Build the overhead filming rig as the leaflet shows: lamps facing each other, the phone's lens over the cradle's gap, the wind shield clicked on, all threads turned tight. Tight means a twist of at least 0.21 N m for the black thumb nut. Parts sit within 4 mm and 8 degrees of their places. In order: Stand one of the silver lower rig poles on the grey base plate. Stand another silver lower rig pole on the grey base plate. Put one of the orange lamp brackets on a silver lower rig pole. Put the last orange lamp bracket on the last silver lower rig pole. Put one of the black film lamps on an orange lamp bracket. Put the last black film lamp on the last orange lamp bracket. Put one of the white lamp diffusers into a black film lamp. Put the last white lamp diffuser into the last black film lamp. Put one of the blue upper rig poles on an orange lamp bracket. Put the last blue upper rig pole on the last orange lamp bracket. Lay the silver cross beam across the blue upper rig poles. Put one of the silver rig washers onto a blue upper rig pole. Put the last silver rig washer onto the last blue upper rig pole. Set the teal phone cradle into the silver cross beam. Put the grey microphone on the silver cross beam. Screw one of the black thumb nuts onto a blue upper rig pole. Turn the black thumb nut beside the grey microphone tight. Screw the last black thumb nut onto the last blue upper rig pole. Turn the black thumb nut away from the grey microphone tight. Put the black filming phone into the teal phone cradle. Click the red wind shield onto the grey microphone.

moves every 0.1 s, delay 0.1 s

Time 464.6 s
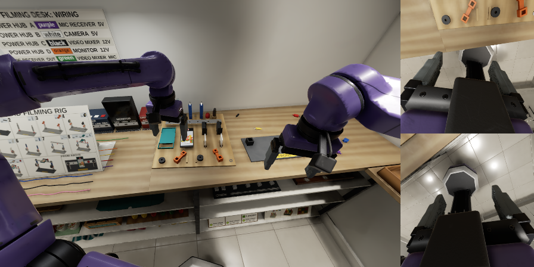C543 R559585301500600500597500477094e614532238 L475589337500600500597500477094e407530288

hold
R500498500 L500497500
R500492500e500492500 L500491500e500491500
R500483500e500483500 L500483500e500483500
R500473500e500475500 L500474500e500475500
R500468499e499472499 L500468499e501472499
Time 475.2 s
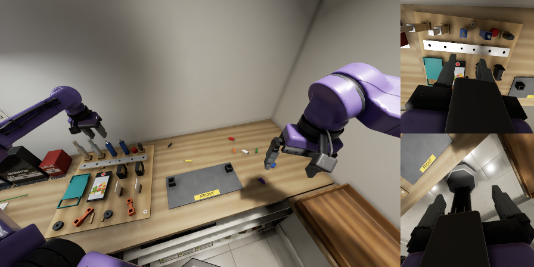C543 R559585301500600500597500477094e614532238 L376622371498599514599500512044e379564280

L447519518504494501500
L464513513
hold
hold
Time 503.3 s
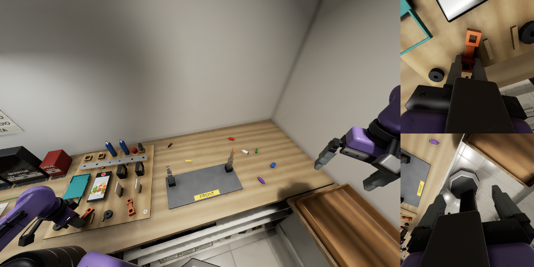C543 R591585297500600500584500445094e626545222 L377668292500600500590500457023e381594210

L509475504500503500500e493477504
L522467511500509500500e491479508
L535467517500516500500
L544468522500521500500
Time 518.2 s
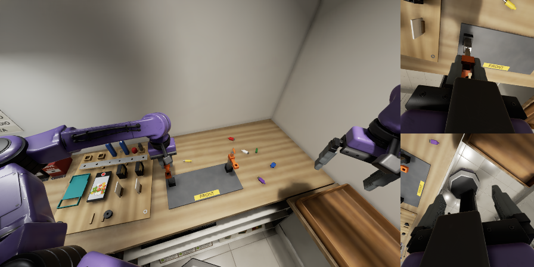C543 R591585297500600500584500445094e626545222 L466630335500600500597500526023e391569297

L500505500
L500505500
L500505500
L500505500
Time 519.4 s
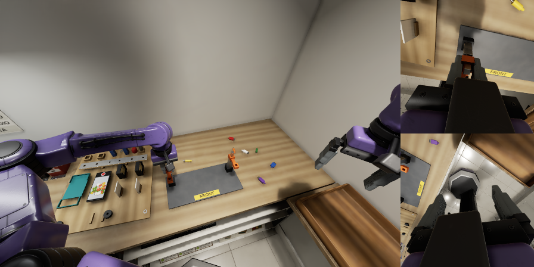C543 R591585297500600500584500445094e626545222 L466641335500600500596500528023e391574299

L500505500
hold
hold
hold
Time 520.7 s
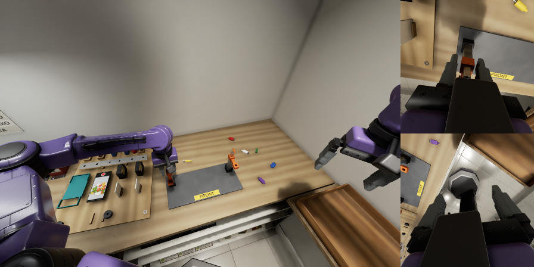C543 R591585297500600500584500445094e626545222 L466643335500600500596500528038e392574299

L498467501
L488459505500501500500
L474464509500502500500
L459480513500503500500
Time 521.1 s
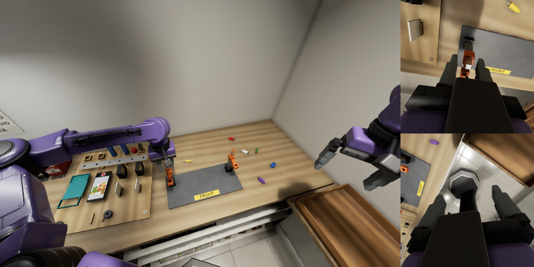C543 R591585297500600500584500445094e626545222 L462631336500600500596500527038e389570296

L449498516500503500506e477511474
L446515518500503500500
L446526518500503501500
L449532517500504501500
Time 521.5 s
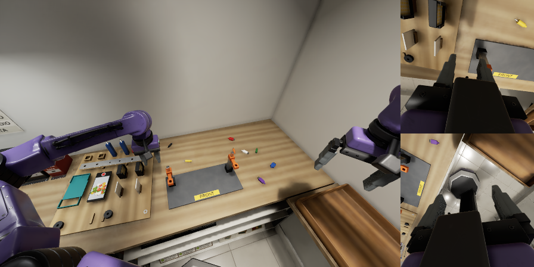C543 R591585297500600500584500445094e627545222 L444634342500600500597500524044e382574287

L451535516500504501500
L451536516500504500500
L453534515
L467524511500502500500
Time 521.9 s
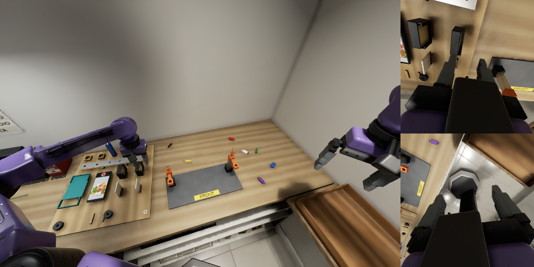C543 R591585297500600500584500445094e626545222 L427646348500600499598500519044e378577281

hold
L496503501
hold
hold
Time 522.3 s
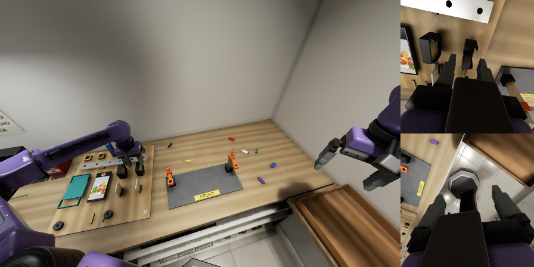C543 R591585297500600500583500445094e626545222 L423649349500600500598500518044e378578281

L500508500
L500516500
L500523500
L501522500
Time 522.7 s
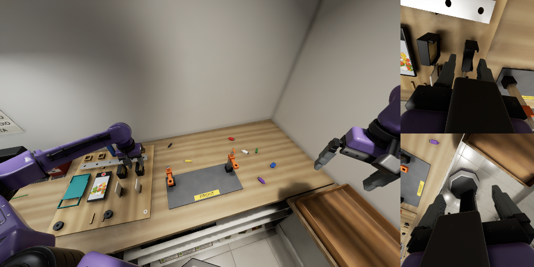C543 R591585297500600500584500445094e627545222 L423654349500600499598500518044e378578282

L501515500
L501507500501499500500
hold
hold
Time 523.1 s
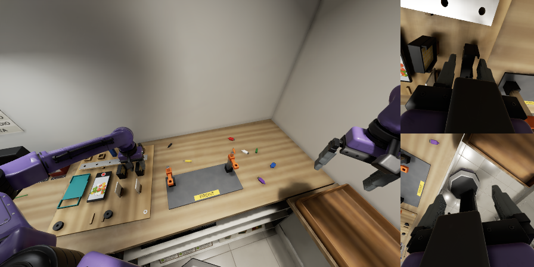C543 R591585297500600500584500445094e626545222 L423658350500600500598500519044e379579282

hold
L500500500500500500460
L500500500500500500460
L500500500500500500474
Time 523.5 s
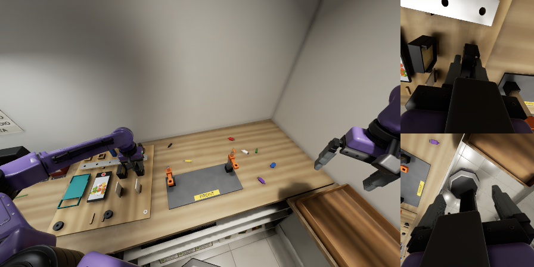C543 R591585297500600500584500445094e626545222 L423658349500600500598500519018e379579282

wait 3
L500486500
L502472499500501500500
L512463499500505500500
L523463497499511500500
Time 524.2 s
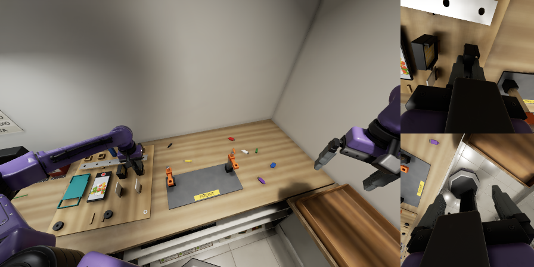C543 R591585297500600500584500445094e627545222 L424652349500600501598500518018e378578281

L535464497499517501500
L544463497500521501500e511495519
L549463496500522501500e515492522
L551463495500523501500e518490525
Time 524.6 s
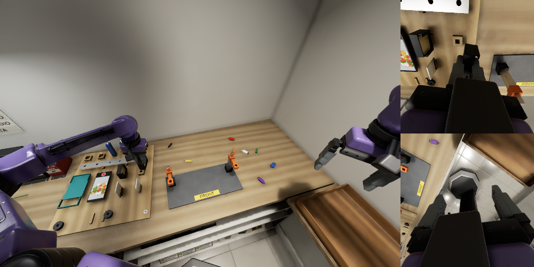C543 R591585297500600500584500445094e626545222 L436639348499600500600501498018e381575287

L550462496500523500500e521485526
L550464495499523500500e522487526
L548470495499522500500
L548477496500522500500
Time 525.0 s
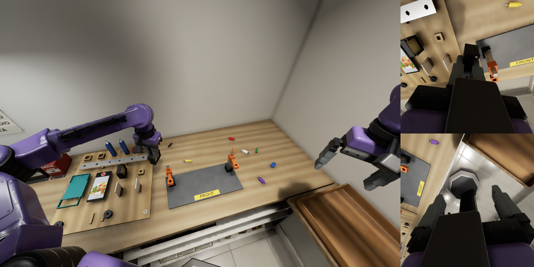C543 R591585297500600500584500445094e626545222 L453626347499600500596501470018e389571296

L548486496500522500500
L549494496500522500500
L552499496500521500500e535498526
L553502495500520500500
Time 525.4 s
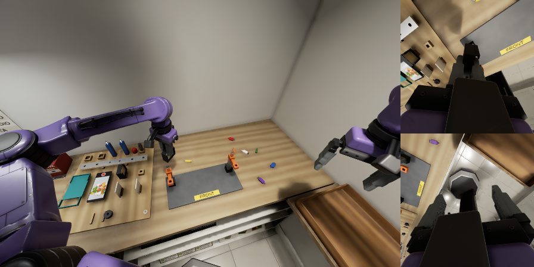C543 R591585297500600500583500445094e626545222 L470622345498600500584502446018e400568305

L549503496501521500500
L543503496501522500500
L542503496501523500500e532505516
L545503496501523500500
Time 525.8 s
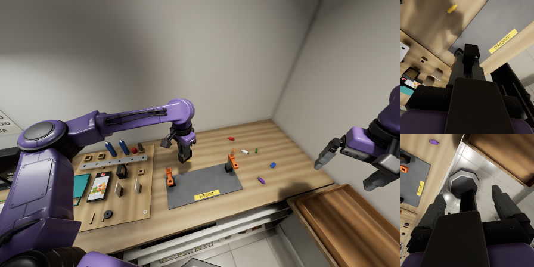C543 R591585297500600500584500445094e626545222 L487622344498600501567502426018e412568312

L549503496501523500500
L550503496501523500500
L551503496501523500500e543507511
L551503496501523500500e544510509
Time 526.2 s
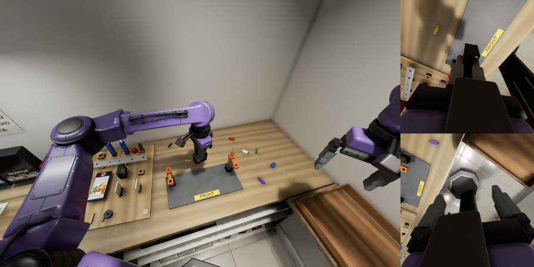C543 R591585297500600500583500445094e626545222 L504623342497600502544503410018e427569317

L550504496501523500500e546512507
L549503496501523499500
L547504496500523499500
L543503497501522500500
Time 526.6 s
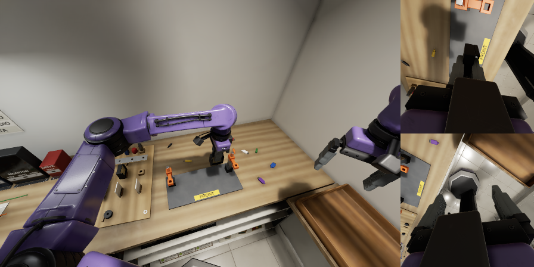C543 R591586297500600500583500445094e626545222 L522625341498600503517503402018e443573319

L536506497501517500500e536510498
L528507498501515500500
L517506499500529500500
L507503500500547501500e509516499
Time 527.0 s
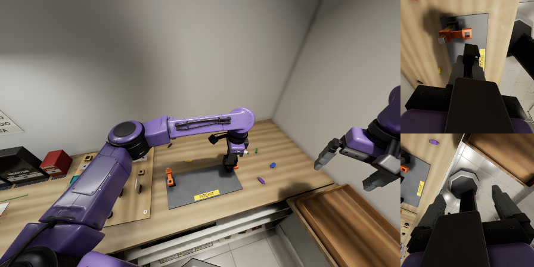C543 R591586297500600500583500445094e626545222 L534627340498600504494504400018e454576318

L501501500500561502500e501520499
L499500500500566503500
L500499500499568503500e502519498
L500501500499565503500
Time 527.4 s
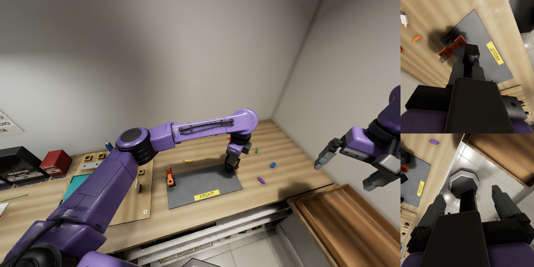C543 R591586297500600500584500445094e627545222 L535628340499600504430502429018e455583317

L500500500500545502500
L500499501500523501500
L499500500
L499500500500501500500
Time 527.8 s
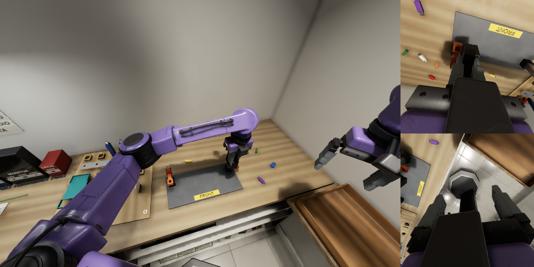C543 R591585297500600500584500445094e626545222 L535627340499600504404500472018e455585317

hold
L502500501
L513502504500501500500
L524504506500502500500e528503493
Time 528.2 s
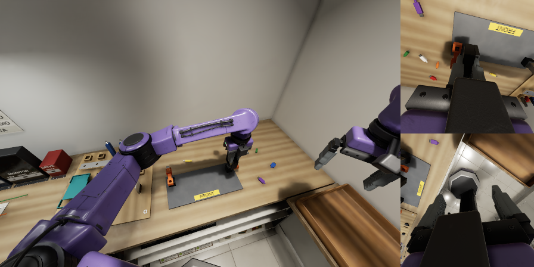C543 R591585297500600500584500445094e626545222 L536627340499600504404500472018e457585317

L523505505
L514505503
L504504502
L500504501
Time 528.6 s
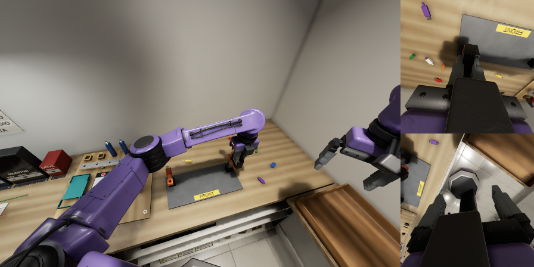C543 R591585297500600500584500445094e626545222 L542629342499600504404500473018e463586315

L498504500
L499505500
L500507500
L501509500
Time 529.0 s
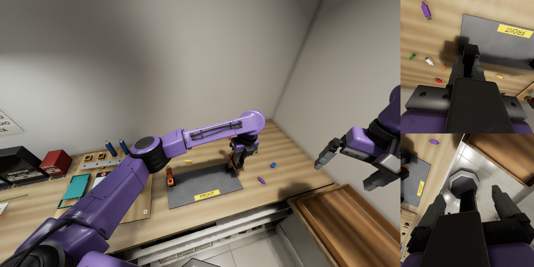C543 R591585297500600500583500445094e627545222 L542630342499600504404500473018e463587315

L500508500
L500506500
L499504500
hold
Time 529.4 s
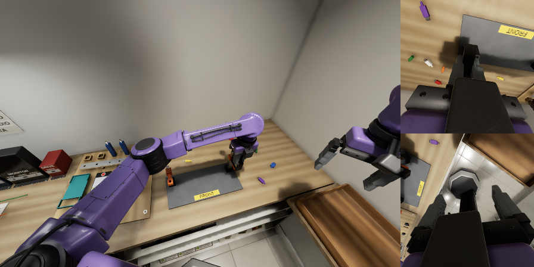C543 R591585297500600500584500445094e626545222 L542633342499600504404500473018e463588315

hold
hold
hold
L500501501500501500515
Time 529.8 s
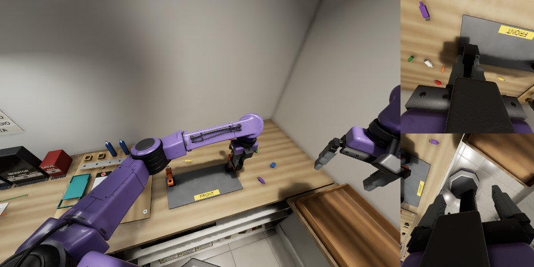C543 R591585297500600500584500445094e626545222 L542633342499600504404500473018e463588315

hold
L500501500
hold
L499491499
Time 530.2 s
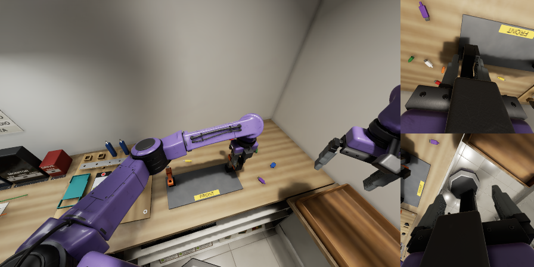C543 R591585297500600500584500445094e626545222 L542634342499600504403500474033e463588315

L499478500e501491501
L490471500500496500500
L475476501500490500500
L459485501500485500500
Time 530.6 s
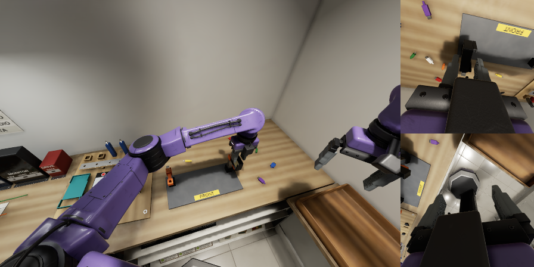C543 R591585297500600500584500445094e626545222 L539626342499600505405500470033e460584316

L449495502499482500500e451495509
L444500502499481500511e448499506
L444503501499479500500e446501502
L444503500499478500500e447499499
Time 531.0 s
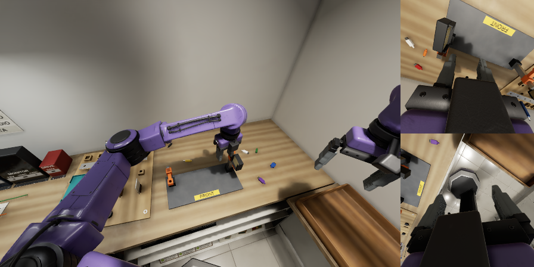C543 R591585297500600500584500445094e627545222 L521625343499600504414501450044e442583319

L442503500499478500500
L440503501499478500500
L438504501499477500500e444496487
L438504501498477500500e448499484
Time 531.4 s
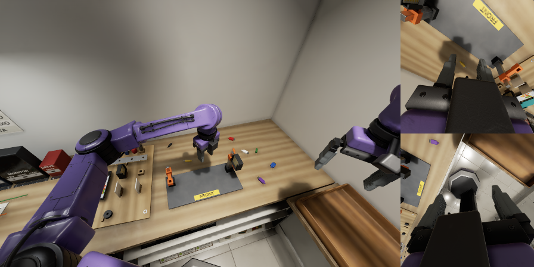C543 R591585297500600500584500445094e626545222 L501626343499600504430502428044e422581316

L439504501498477500500
L442504501499478500500
L446504501499477501500
L447503501499478501500e461499476
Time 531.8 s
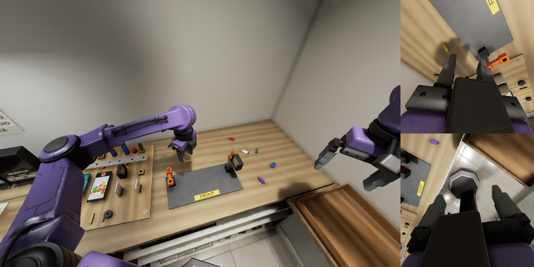C543 R591585297500600500584500445094e626545222 L481627344499600502452501412044e405581309

L443504501499479500500
L441506501499481500500
L441508501499481500500
L444511501499481500500
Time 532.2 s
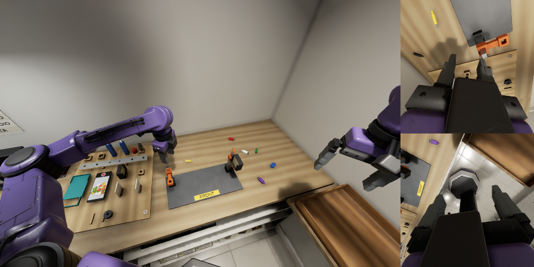C543 R591586297500600500584500445094e627545222 L461629344498600501475500403044e391581298

L445515501500480500500
L445518501500479500500
L442520501500478500500
L441521501500478500500
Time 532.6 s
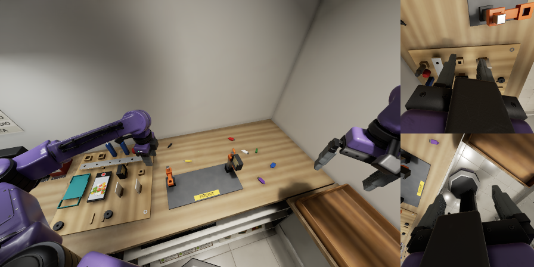C543 R591586297500600500584500445094e626545222 L441635345499600500500500400044e381580286

L440522501500478500500
L440522501500478500500
L440521501500477500500
L440521502500478500500
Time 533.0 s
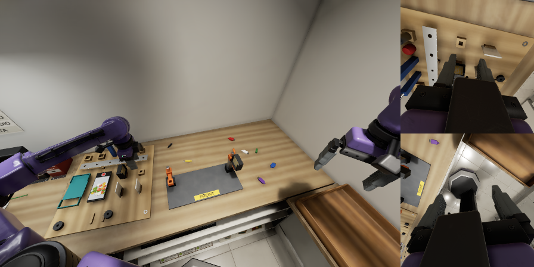C543 R591586297500600500583500445094e627545222 L420643345499600500527500404044e375579275

L441521502500478499500
L451517501501470500500
L471511500501454500500
L489504500500441500500
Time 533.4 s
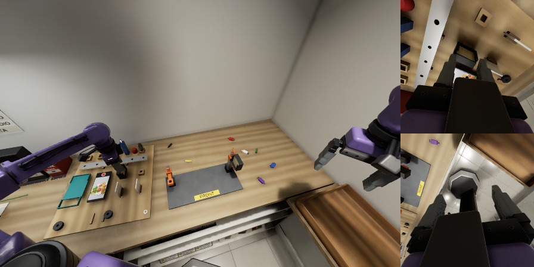C543 R591585297500600500584500445094e627545222 L403649345500600500561500420044e373579269

L498500500500434500500
L500499500500433500500
L500499500500432501500
L500500500500444500500
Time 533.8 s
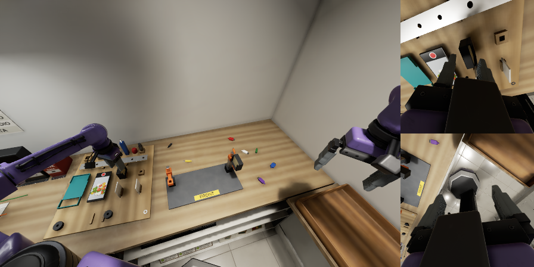C543 R591586297500600500584500445094e626545222 L402649346500600500599500489044e372579268

L500500500500466500500
hold
hold
hold
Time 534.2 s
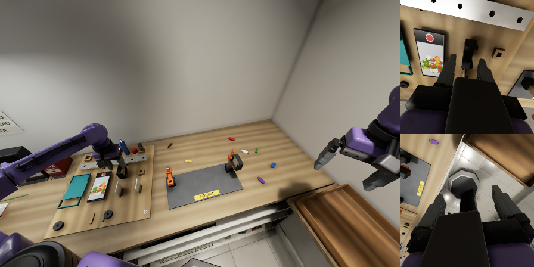C543 R591586297500600500584500445094e626545222 L402649346500600500598500519044e372579268

hold
L500509500
L500517500
L501523500
L501522500
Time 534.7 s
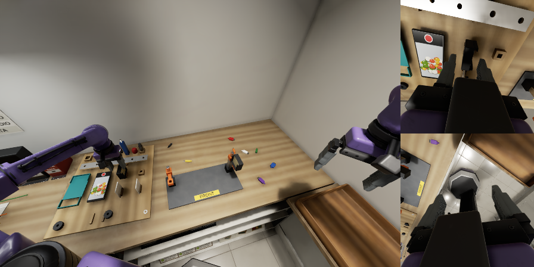C543 R591586297500600500584500445094e626545222 L402653346500600500598500519044e373579270

L501515500
L500508500
hold
hold
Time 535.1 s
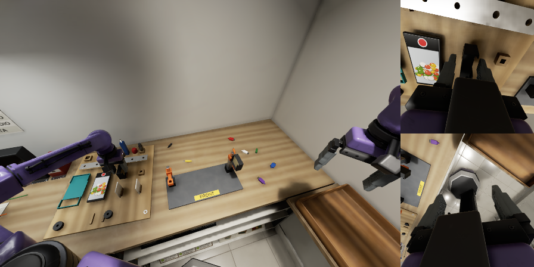C543 R591586297500600500584500445094e626545222 L402658346500600500598500519044e373580270

hold
L500499500500500500460
L500499500500500500460
L500499500500500500471
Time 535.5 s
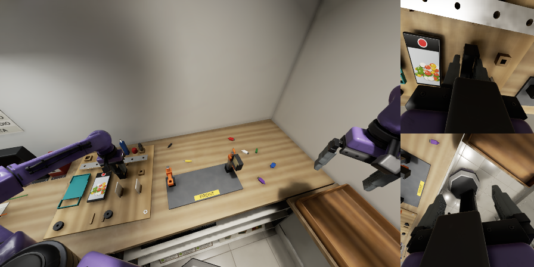C543 R591586297500600500583500445094e626545222 L402658346500600500598500519018e373580270

hold
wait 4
L501487499
L503475498
L513467494500499500500
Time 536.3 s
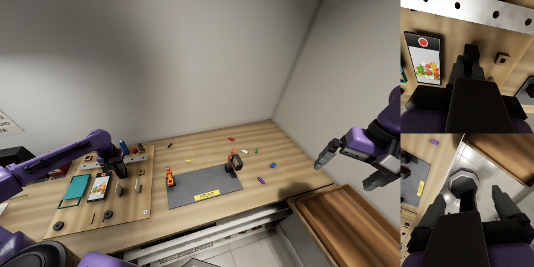C543 R591586297500600500584500445094e627545222 L402654345500600500598500519018e373579269

L526468488500498500500
L540470483
L548473480501498500500
L553474478501498500500
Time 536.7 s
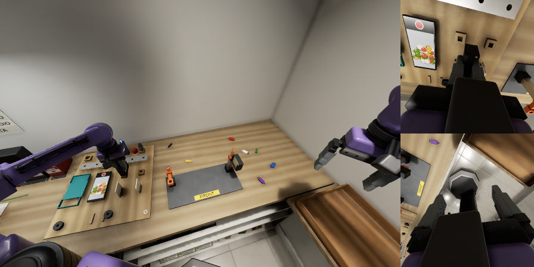C543 R591586297500600500583500445094e627545222 L414643341500600501598500521018e372578268

L554475477501497500500
L554475477
L554475477500498500500
L554475477500498500500
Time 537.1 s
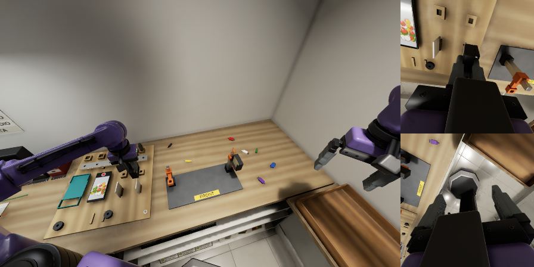C543 R591586297500600500583500445094e627545222 L433634333499600503597500524018e374578272

L554475477500497500500
L554476477501497500500
L553478477e518496534
L547491480501498500500e519500533
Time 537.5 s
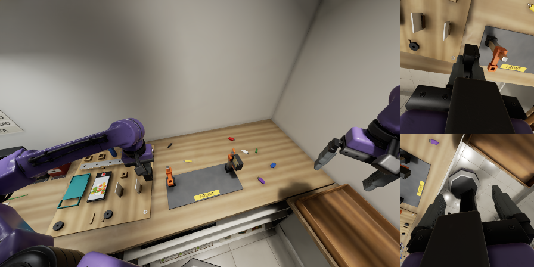C543 R591585297500600500583500445094e626545222 L451626325499600504596500527018e379576282

L537504483
L523509490
hold
L502502499
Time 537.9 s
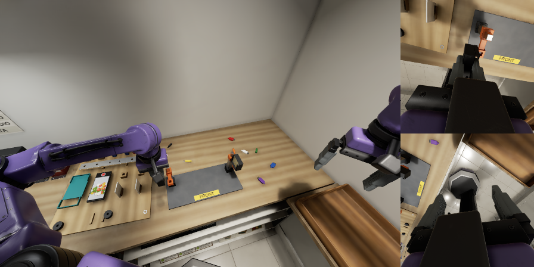C543 R591586297500600500584500445094e626545222 L461627320498600504596500528018e383577289

hold
hold
L514502503
L526504506500501500500
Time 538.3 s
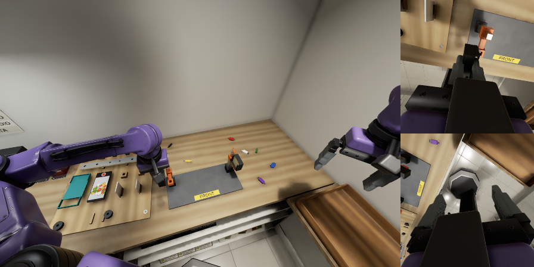C543 R591585297500600500584500445094e627545222 L462627320499600504596500528018e384577290

L525505506
L514504504
L504504501
L499504499
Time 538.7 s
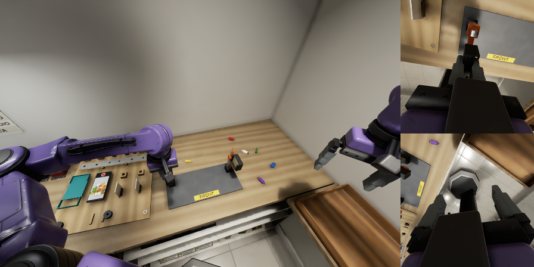C543 R591586297500600500584500445094e626545222 L468629322499600504596500527018e388577296

L499505499
L499505500
L501507501
L500508501
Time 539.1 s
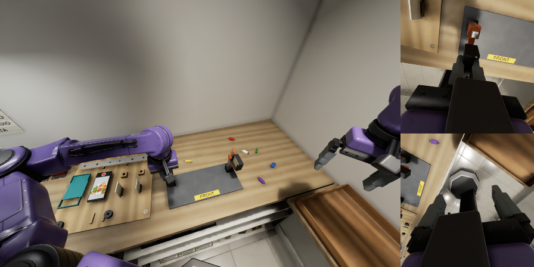C543 R591585297500600500583500445094e626545222 L468631322499600504596500527018e389577296

L500508500
L499506500
L500504500
L500502500
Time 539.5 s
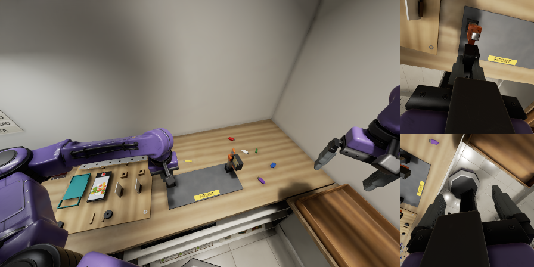C543 R591585297500600500584500445094e627545222 L468634322499600504596500527018e389578296

hold
hold
L500501500500500500515
hold
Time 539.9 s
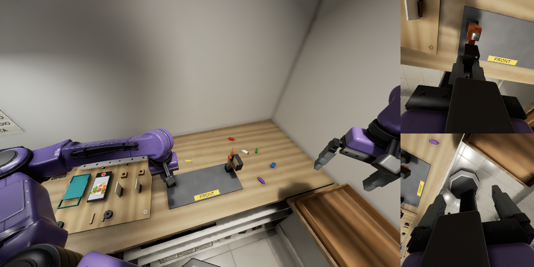C543 R591586297500600500584500445094e626545222 L468634322499600504596500527033e389578296

L500500500
hold
L500492500
L500479500
